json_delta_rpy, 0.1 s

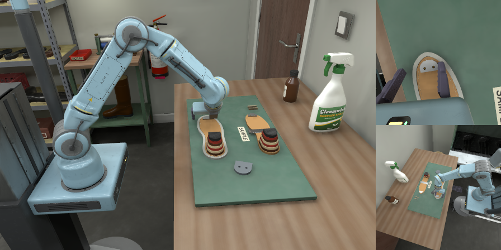R 560 187 38, 1 54 -84, 100 -2 0, 70. Base. Camera 456 -762 584, 0 85 -52, 100 -3 -4

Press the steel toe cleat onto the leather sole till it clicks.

{"arm": {"grip": 1.00}}
